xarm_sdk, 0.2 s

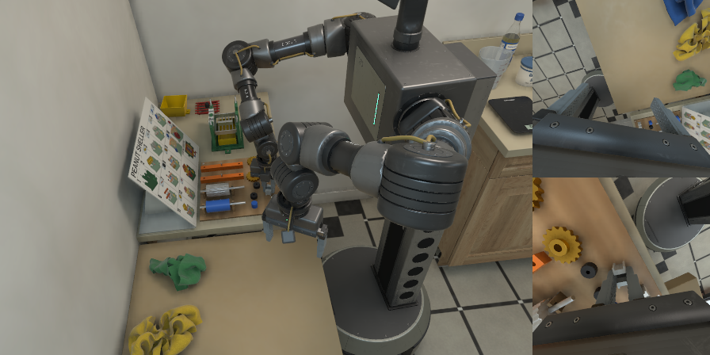R 398 -121 18, 0 0 -100, -93 38 0, 18. L 401 340 313, 0 0 -100, 84 -54 0, 110. Base. Camera 508 874 1059, -7 -71 -70, -99 16 -6
right.set_servo_cartesian([397.5, -121.2, 18.1, 180.0, -0.2, -112.1])
right.set_gripper_position(141)
left.set_servo_cartesian([400.6, 339.9, 313.3, 179.7, -0.1, 57.4])
left.set_gripper_position(850)
base.move(0.0, 0.0, 0.0)

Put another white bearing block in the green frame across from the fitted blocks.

right.set_servo_cartesian([397.0, -121.8, 31.0, 180.0, -0.2, -112.1])
right.set_gripper_position(2)
left.set_servo_cartesian([400.6, 339.7, 313.3, 179.7, -0.1, 57.4])
